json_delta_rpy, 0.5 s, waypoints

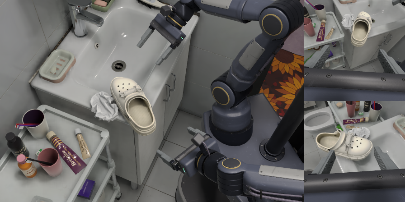R 288 -383 1008, 75 23 -63, 36 -93 9, 83. L 341 -39 1020, 25 -81 -54, -95 -31 2, 104. Camera 578 364 1957, -20 -50 -84, -93 36 1

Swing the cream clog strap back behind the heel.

{"right": {"position": {"x": 1.4, "y": 62.5, "z": -14.1}, "rotation": {"roll": 1.2, "pitch": 7.0, "yaw": -9.5}, "grip": 0.64}, "left": {"position": {"x": 12.6, "y": -61.7, "z": -74.9}, "rotation": {"roll": 0.4, "pitch": -0.3, "yaw": -6.8}}}
